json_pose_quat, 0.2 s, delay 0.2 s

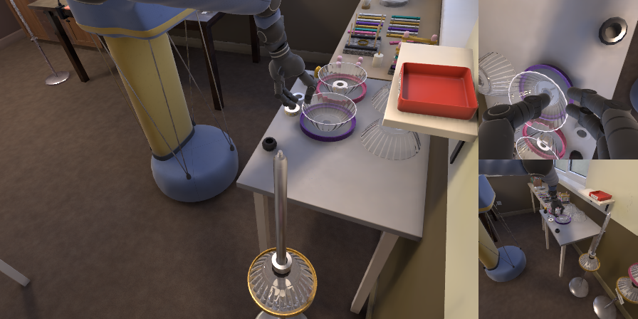R 759 -153 875, 30 17 -94, -94 -11 -32, 26, tips 0 -25 176, 15 24 178, -15 24 178. Base. Camera 1082 -972 1500, -42 56 -71, 85 51 -10
{"arm": {"position": [0.759, -0.153, 0.875], "rotation": [0.165, -0.742, 0.647, -0.062], "gripper": 0.026, "thumb": [0.000, -0.025, 0.176], "index": [0.015, 0.024, 0.178], "middle": [-0.015, 0.024, 0.178]}, "base": [0.000, 0.000, 0.000]}

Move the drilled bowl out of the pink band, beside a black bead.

{"arm": {"position": [0.744, -0.054, 0.878], "rotation": [0.180, -0.824, 0.531, -0.077], "thumb": [0.000, -0.025, 0.177]}}
